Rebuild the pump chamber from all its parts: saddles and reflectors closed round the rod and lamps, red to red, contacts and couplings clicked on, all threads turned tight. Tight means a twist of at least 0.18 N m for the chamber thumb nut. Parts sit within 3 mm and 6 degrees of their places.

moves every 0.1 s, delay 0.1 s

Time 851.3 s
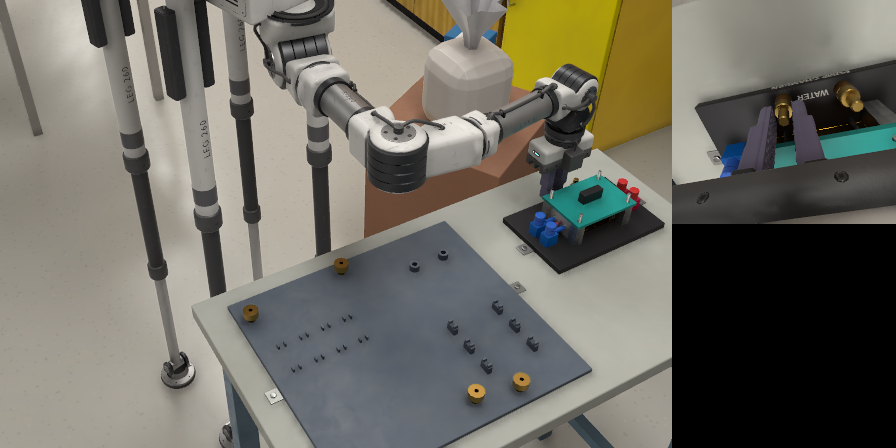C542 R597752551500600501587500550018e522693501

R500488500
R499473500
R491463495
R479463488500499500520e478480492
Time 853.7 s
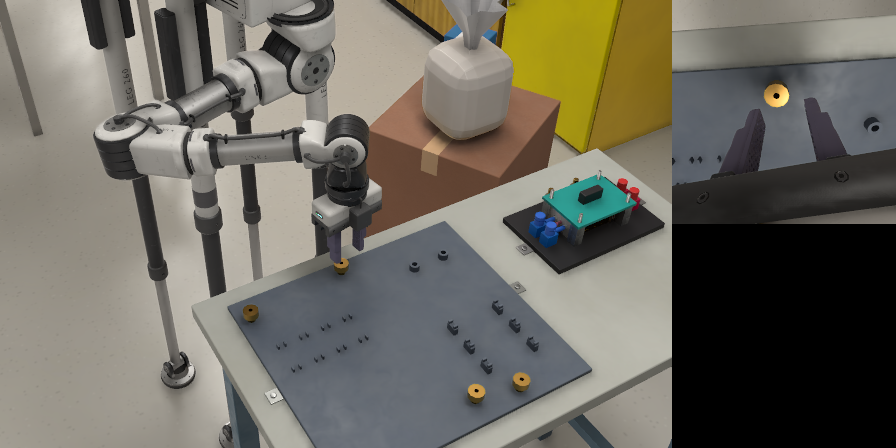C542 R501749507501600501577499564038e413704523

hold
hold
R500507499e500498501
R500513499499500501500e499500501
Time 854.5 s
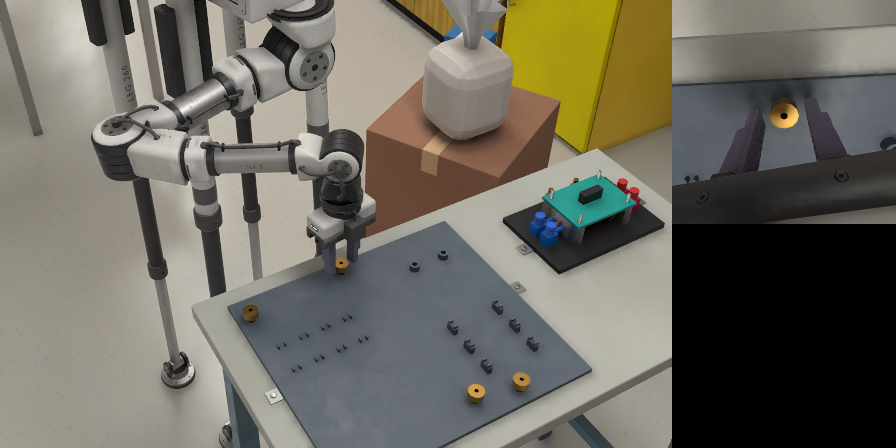C542 R500756507500600500577500564038e412706524

hold
R500500500500500500462
R500500500
hold
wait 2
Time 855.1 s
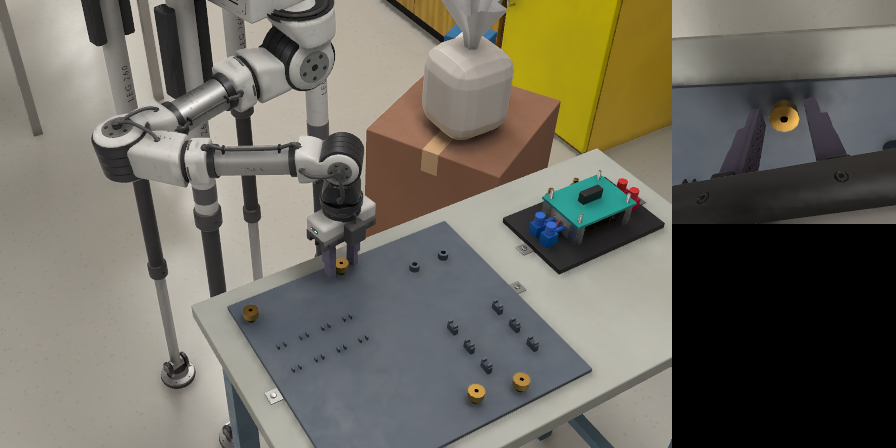C542 R500756507500600500577500564026e412706524

hold
hold
hold
R500485500
R503471501500499500500
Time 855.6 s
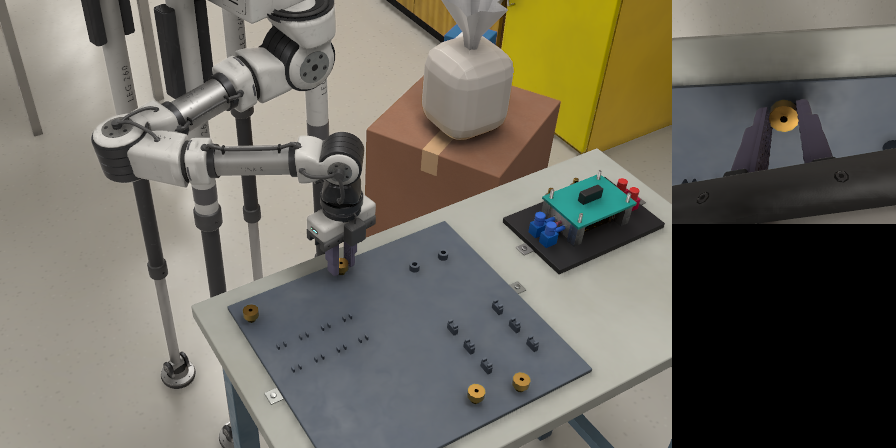C542 R500754507500600500577500564025e413705523

R518465504500496500500
R535470508501492500500
R548480511501490500500e543484459
R555489513500489500500
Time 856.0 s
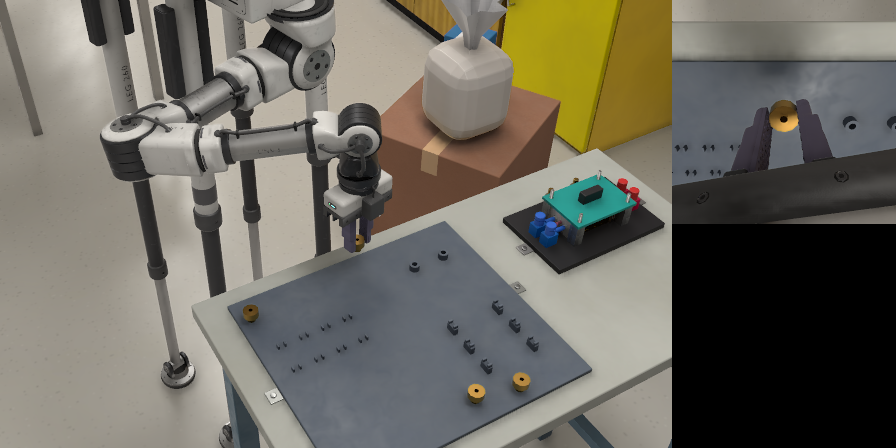C542 R512742509500600501571500571025e424698512

R558493515500488500500
R558494515500488499500e561492466
R557495514500488499500e561491472
R557495514500489499500e563491478
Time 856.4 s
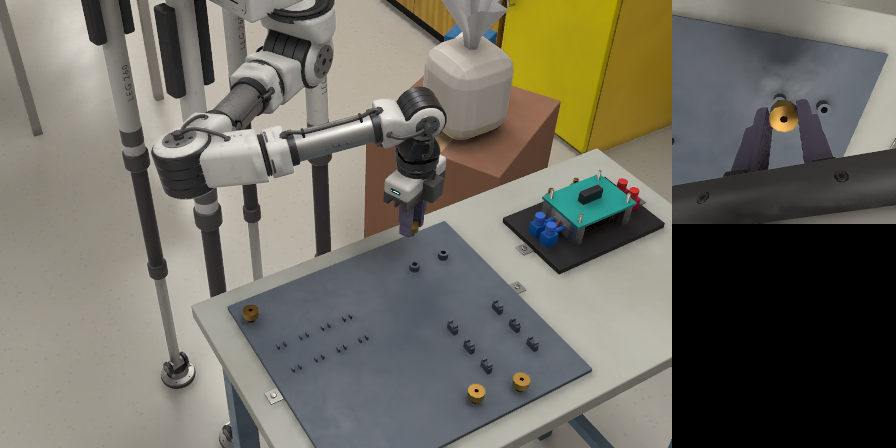C542 R536740515499600500558500582025e449694497

R558495515500489499500e564493482
R558494515500488499500e566494488
R558493514500488500500e563490492
R557495515500488500500
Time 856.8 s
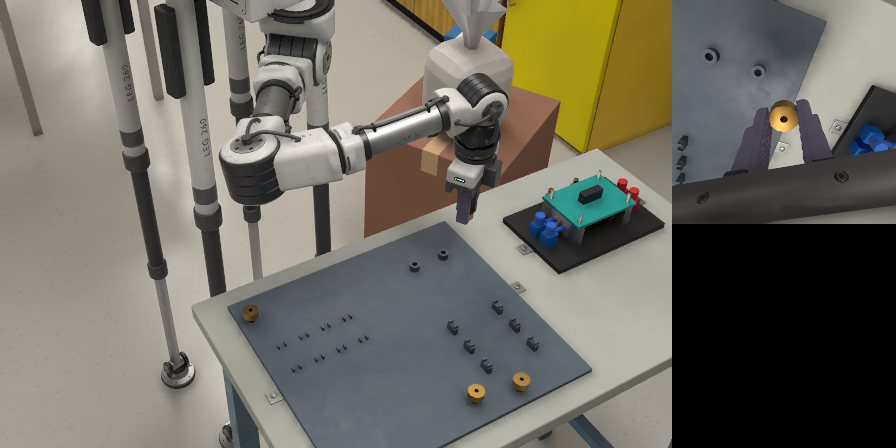C542 R559738521499600501544500590025e475691492

R558494514500488499500
R557495514500488499500
R557495514500488499500e558495510
R557494514499489499500e557492514
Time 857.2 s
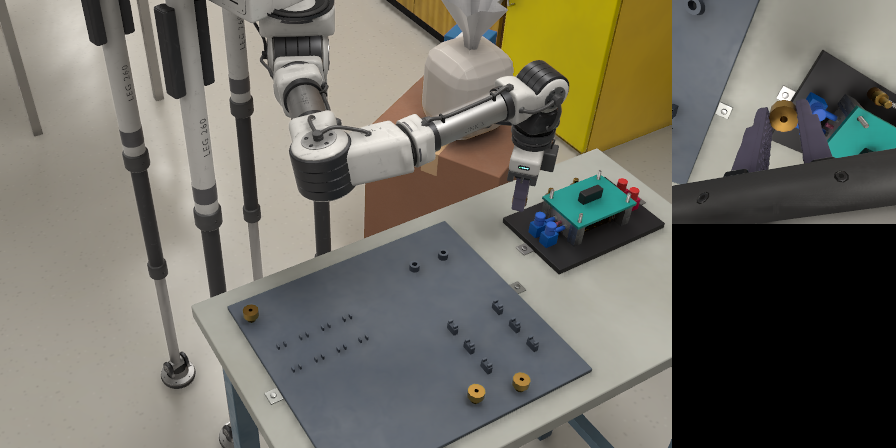C542 R583735527499600501528499596024e500689494

R558494513499489499500e554493517
R557495513500488500500e554495521
R557495513500488500500e553495525
R557494513499488499500e551497528
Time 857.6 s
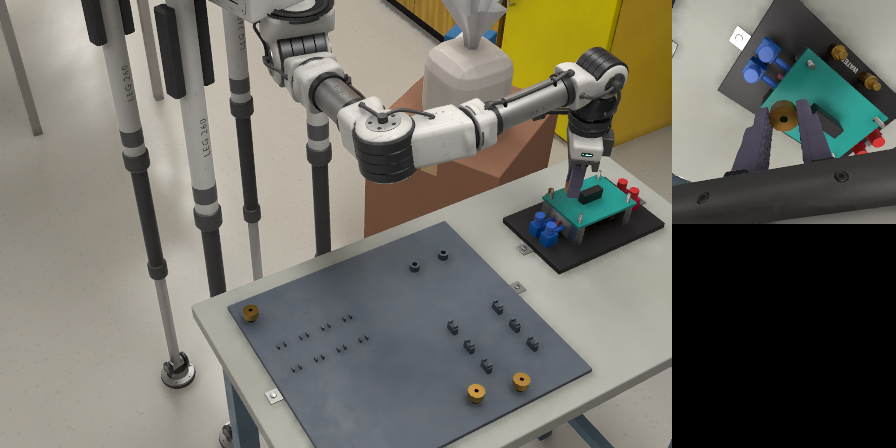C542 R606733533499600501511499599024e523686502

R557495513499488499500e549496532
R553499512500489499500
R538509508500491499500
R522518503500494499500
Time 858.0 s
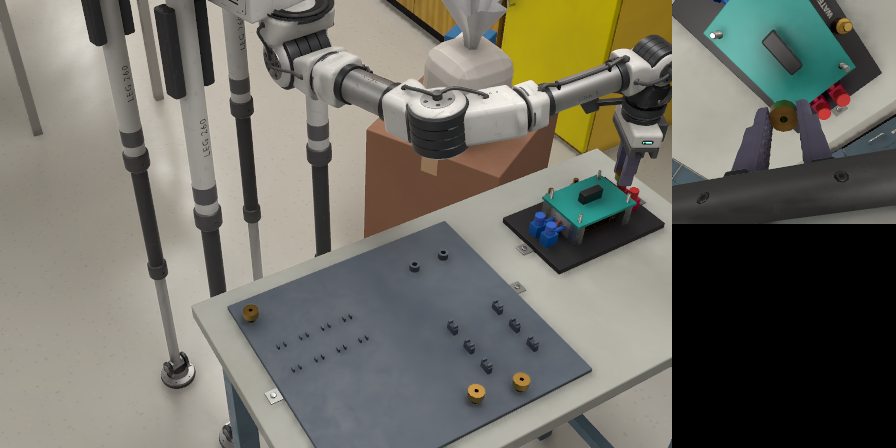C542 R627733539499600501496499600024e541686515

R508515499
hold
hold
hold
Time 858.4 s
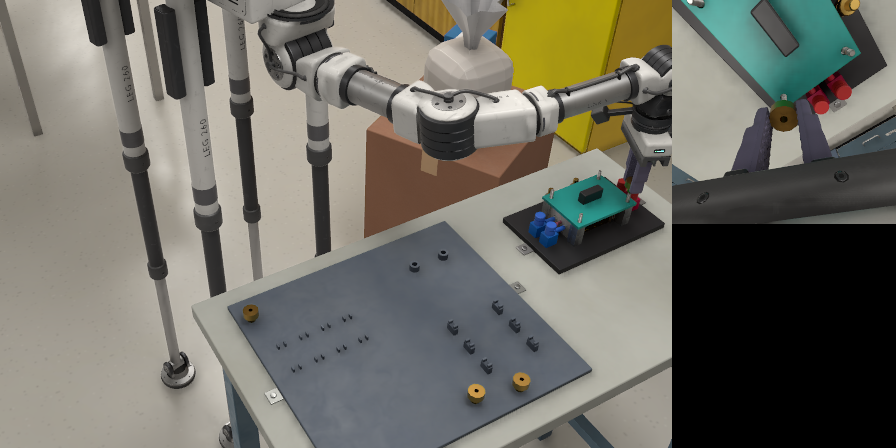C542 R629737539500600501494499600024e542688516

R500501500
R500502500
R500504500
R500505500
R500506500
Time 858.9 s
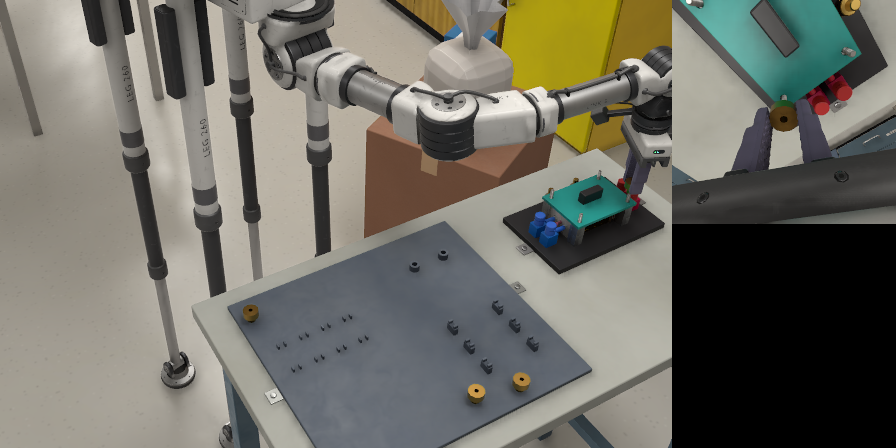C542 R629738539500600501494499600024e543689516

R500505500
R500505500
R500505500
R500506500
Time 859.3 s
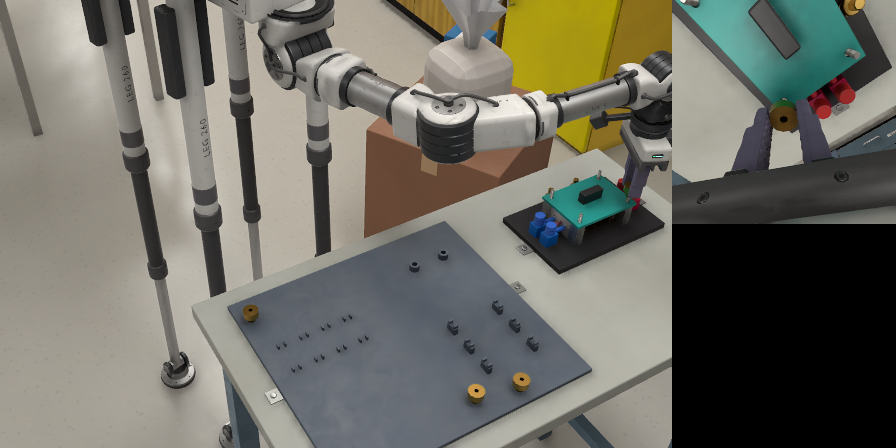C542 R629740539500600501494499600024e542690516

R500505500
R500505500
hold
hold
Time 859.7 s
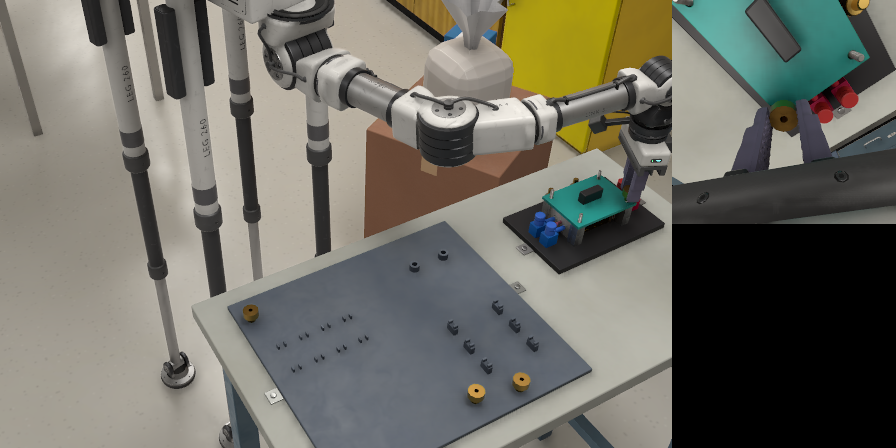C542 R629742539500600501494499600024e542691516

R500500500
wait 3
R500501500500523500505
R500501500500546500500e500500500
R500502500500557500500
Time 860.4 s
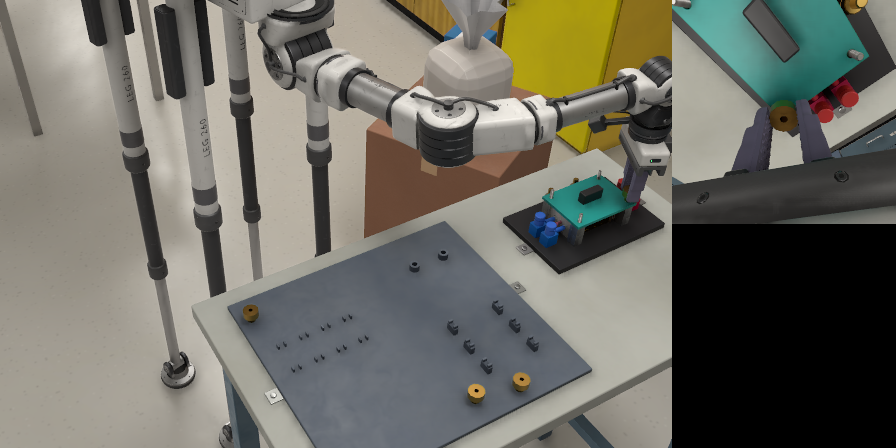C542 R629742539500600501514499599024e542692516

R500502500500558500500e500498500
R500502500500559500500
R500502500500559500500
R500502500500559500500e500498500
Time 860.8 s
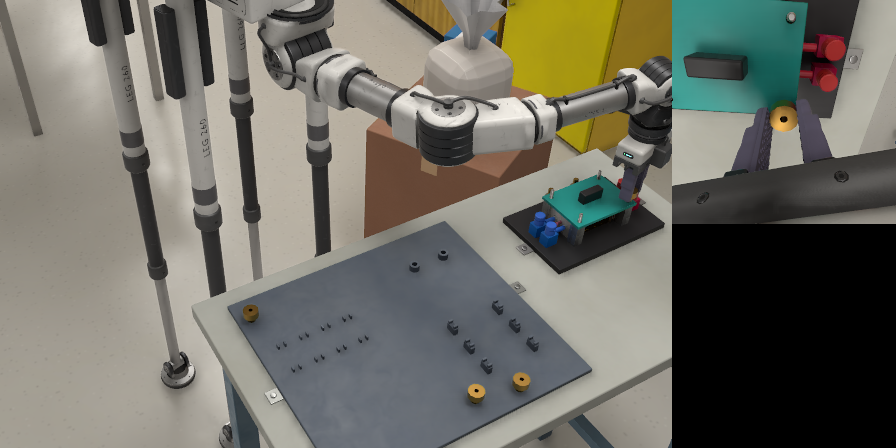C542 R629742539500600501582500557024e542692516

R500502500500559500500
R500502500500558500500
R500502500500558500500e500499500
R500502500500559500500
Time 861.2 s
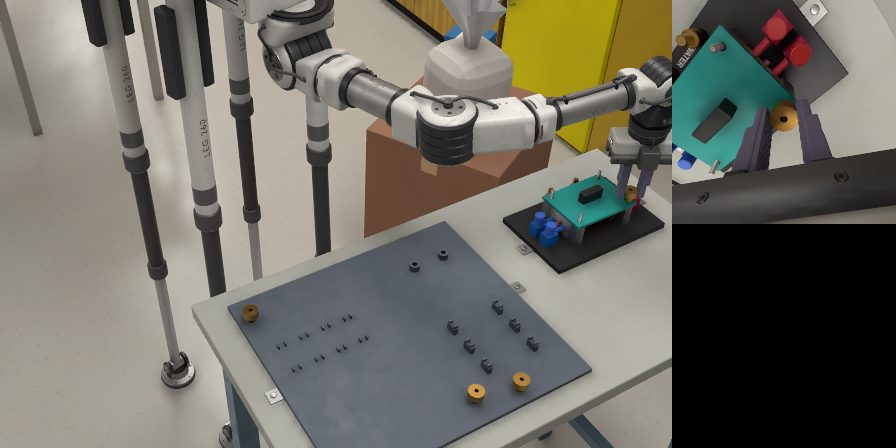C542 R629742539500600501598500479024e542691516

R500502500500559500500
R501502500500559500500e500501500
R501502500500559500500
R501502500500559500500e499496500
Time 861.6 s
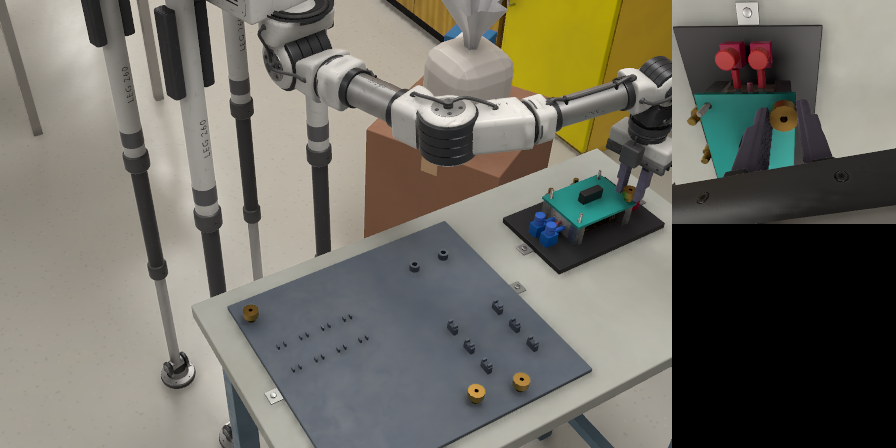C542 R629742539500600501551501414024e542691516

R501502500500558499500
R501502500500558499500
R501502500500559500500e499498500
R501502500500559500500
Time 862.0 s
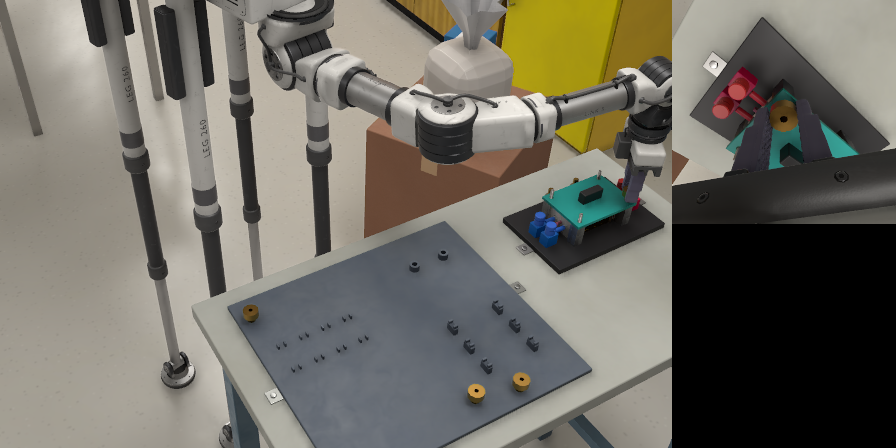C542 R629742539500600501472501404024e542690515

R501502500500559500500
R501502500500559500500e500499500
R501502499500559499500
R501502499500559499500e499498499
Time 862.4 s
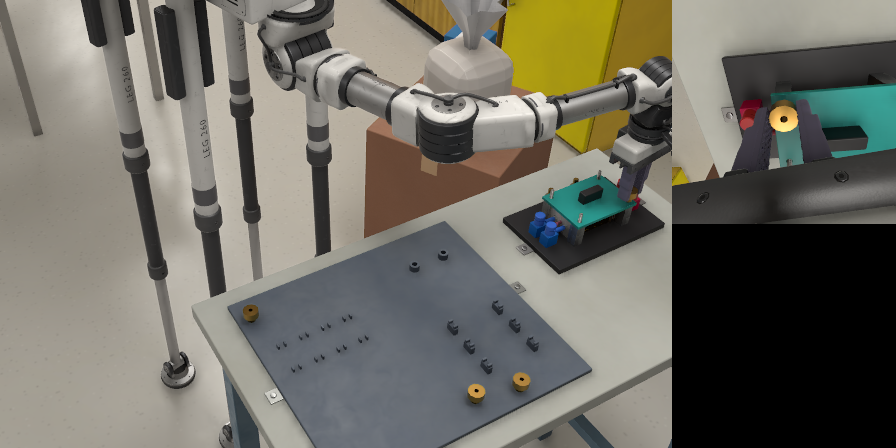C542 R629742539500600501410500456024e542689515

R500502499500559500500
R500502500500559500500e499497500
R500502500500558500510
R500502499500558500509
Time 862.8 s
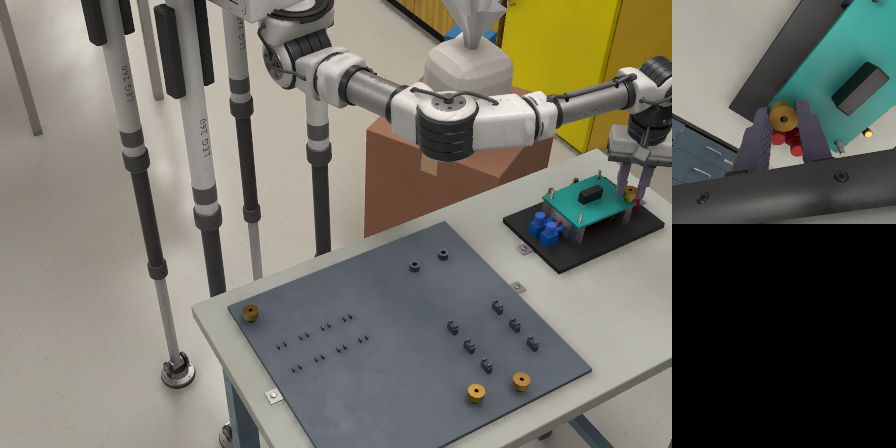C542 R629742539500600500407500537024e542688516

R500502499500555500500e500498500
R500501500500536500500
R500499500500515500500
hold
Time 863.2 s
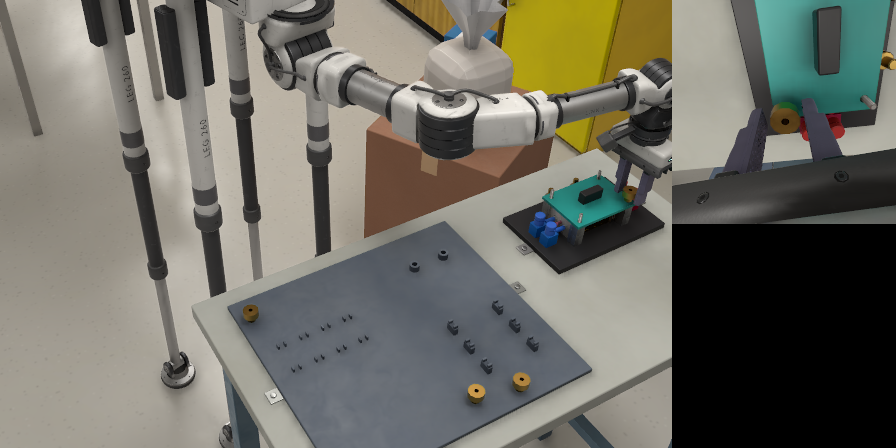C542 R629742539500600500446500584033e542688516

hold
hold
hold
R500500500500477500500
R500500500500453500500e501502500
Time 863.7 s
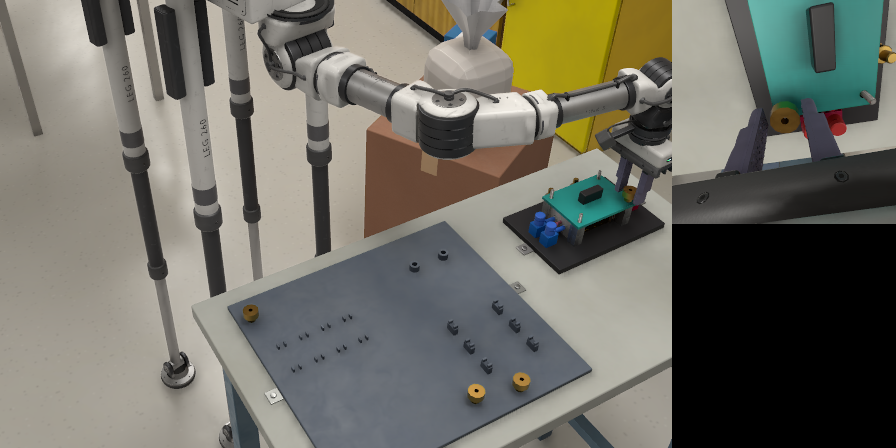C542 R629742538500600500445499583033e542688516

R500500500500441500500
R500500500500441500500e500500500
R500500500500441500500
R500500500500441500500
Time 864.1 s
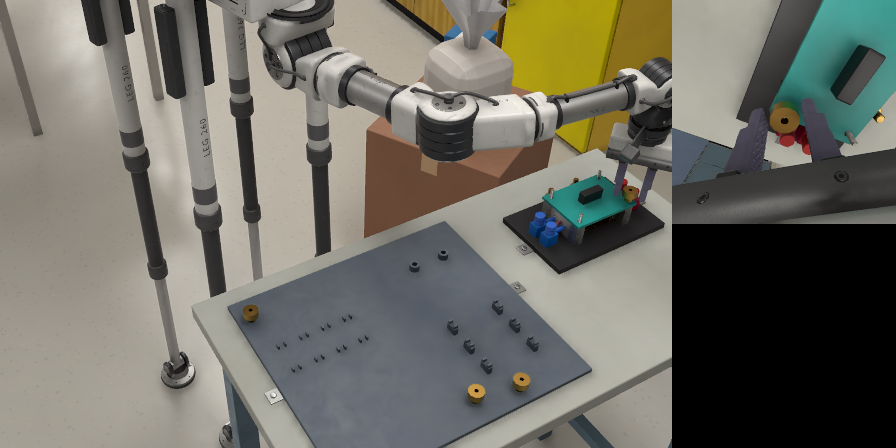C542 R629742539500600501402500518033e542689515

R500500501500440500500e500501500
R500500500500440500500
R500500500500441500500
R500500500500441500500e500500500
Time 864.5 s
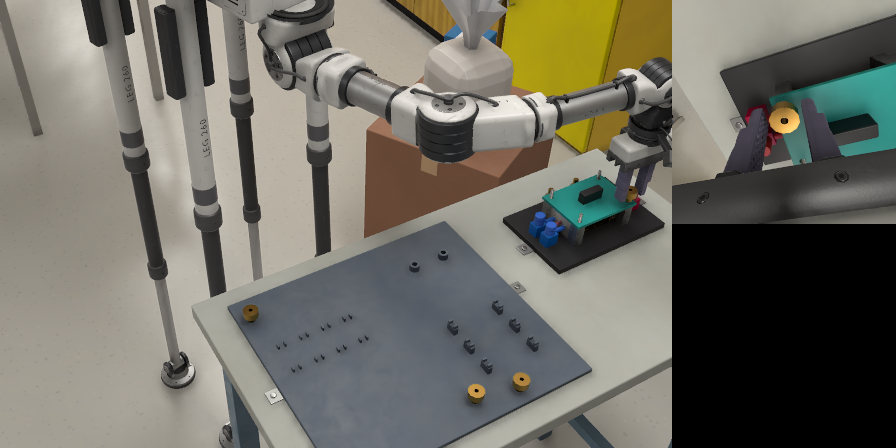C542 R629742539500600501421501438033e542690515

R500500500500441500500
R500500500500440500500
R500500500500440500500e500501500
R500501500500441500500
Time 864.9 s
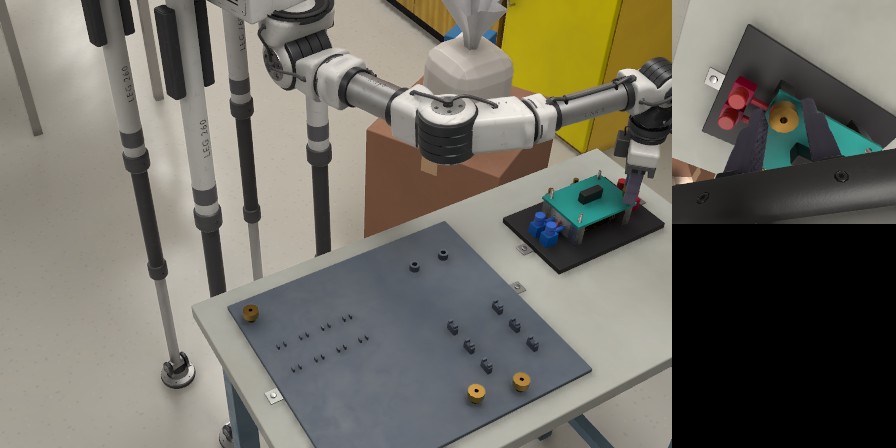C542 R629742539500600501493501400033e542691515

R500500500500441500500
R500500500500441500500e502500501
R500500500500440500500
R500499500500440500500
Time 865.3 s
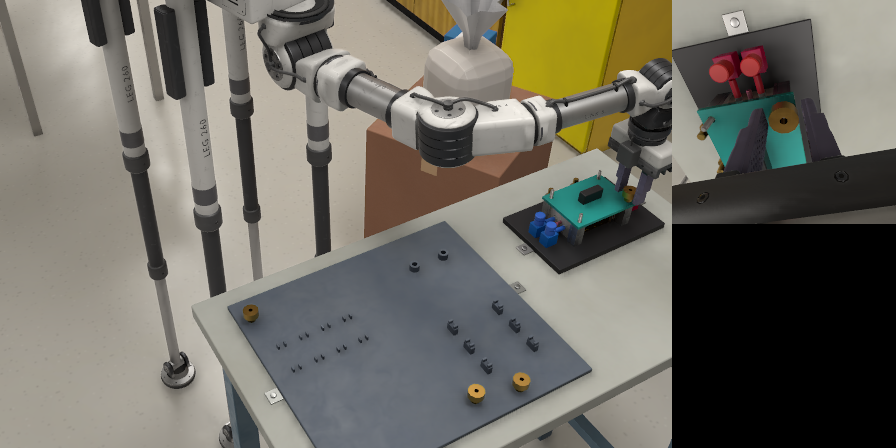C542 R629742539500600501569501427033e542691515

R500501500500441500500e499500500
R500500500500441500500
R500500500500441500500
R500500501500440500500e499500500
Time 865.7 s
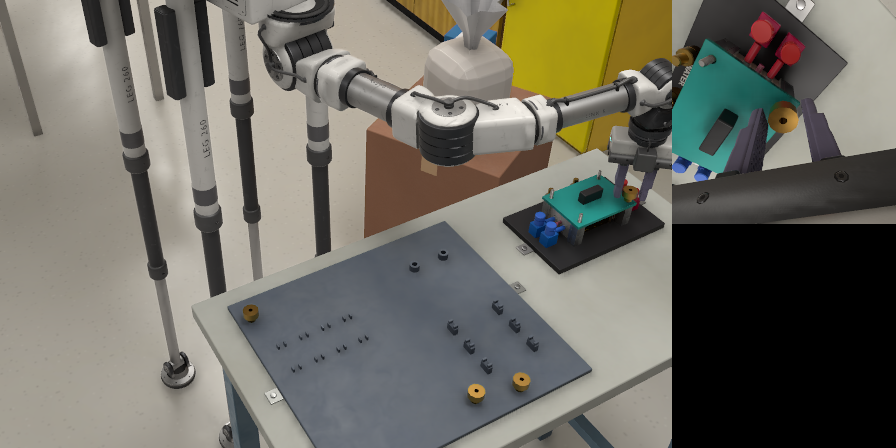C542 R629742539499600501600501502033e543692516

R500500500500440500500
R500499500500441500500
R500500500500441500500e500499500
R500500500500441499486
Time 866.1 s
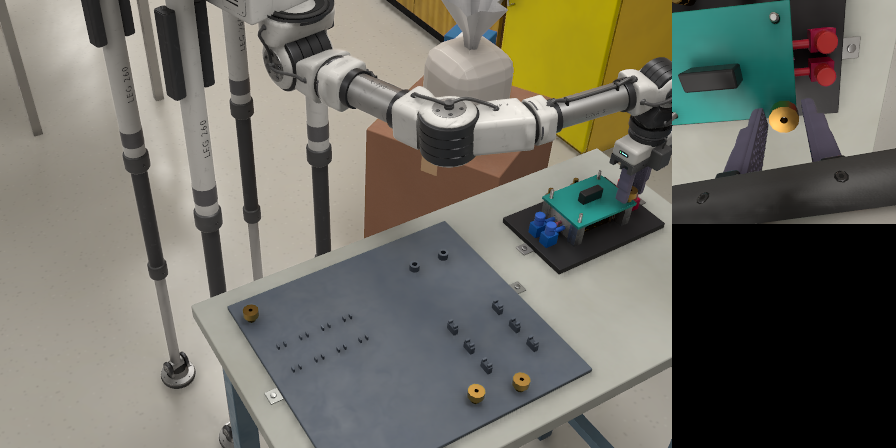C542 R629742539499600501565500576033e543692516

R500500499500440499500
R500500500500444500500e500502500
R500500500500464500500
R500500500500485500500
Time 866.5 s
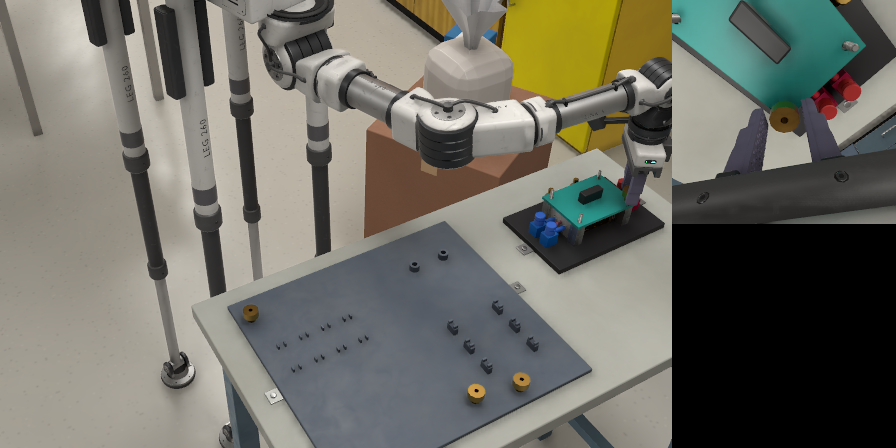C542 R629742539500600500492500600031e542692516

hold
hold
hold
hold
R500500500500524500492
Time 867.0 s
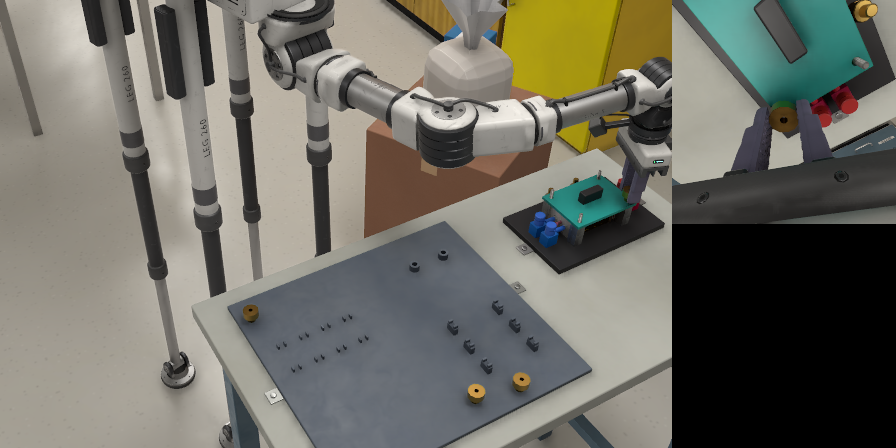C542 R629742539500600500486500599024e542692515

R500500500500547500500e502497501
R500500500500559500500
R500500500500559500500
R500500500500559500500e500500500
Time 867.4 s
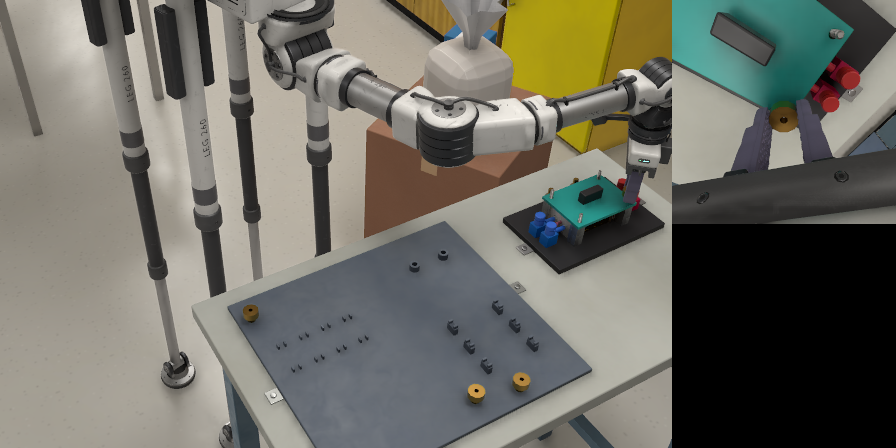C542 R629742539500600500546500589024e543692516

R500500500500559500500
R500500500500560500500e500498500
R500500500500560500500
R500500500500559500500e500498500
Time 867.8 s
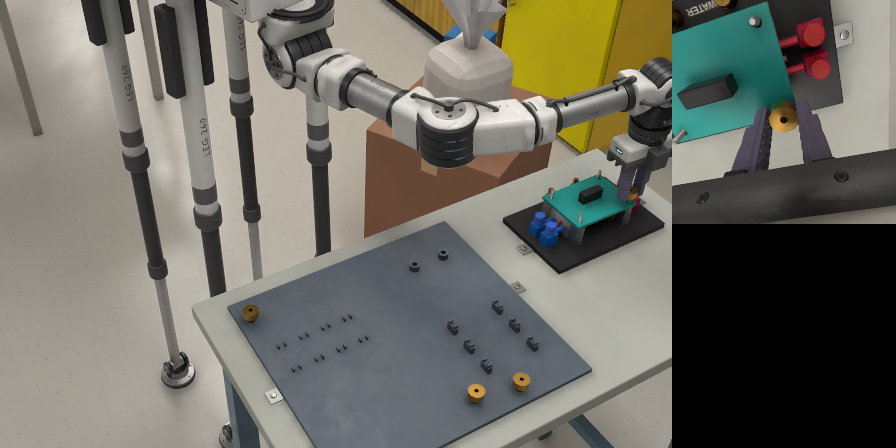C542 R629742539500600501597500525024e543692516

R500500500500559500500
R500500500500560500500e500498500
R500500500500560500500
R500500500500559500500e500498500
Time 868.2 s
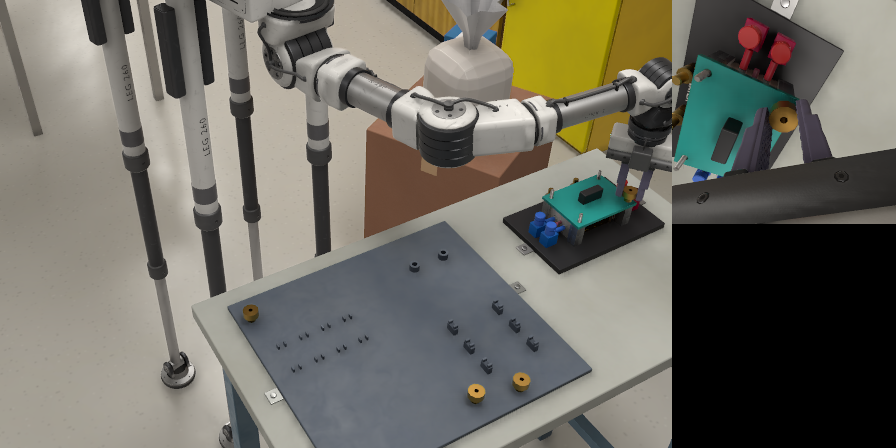C542 R629742539500600501583501445024e542691515

R501500500500559500500
R501500500500560500500e499497500
R501500500500560499500
R501500500500559499500e499497499
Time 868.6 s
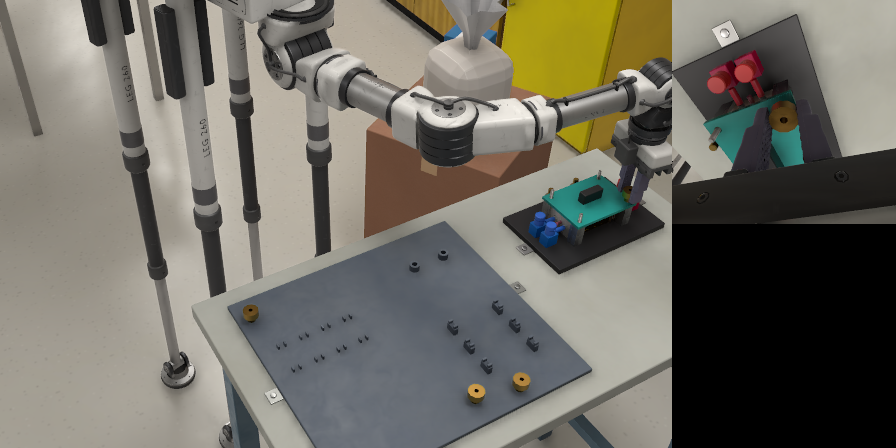C542 R629742539500600501515501401024e542691515

R501500500500559500500
R501500500500560500500e499498500
R501500500500560500500
R501500500500559500500e499497500
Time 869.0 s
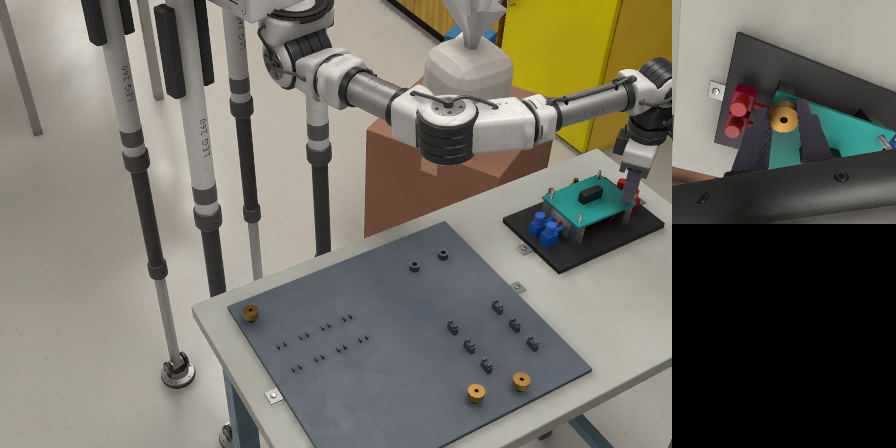C542 R629742539500600501437501422024e542690515

R501500499500559500500
R501500499499560500500e500495501
R500500499499560500500
R500500499500559500500e500497500
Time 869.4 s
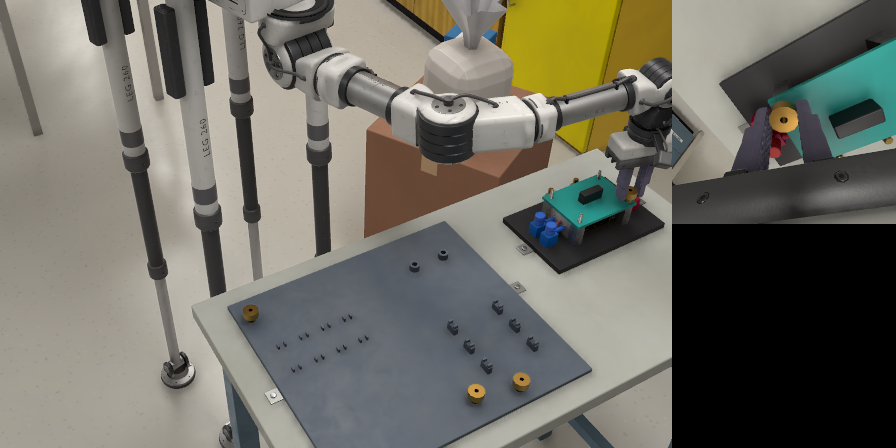C542 R629742539500600500400500495024e542689516

R500500500500559500510
R500500500500560500509e499496500
R500500500500556500500
R500500499500536500500
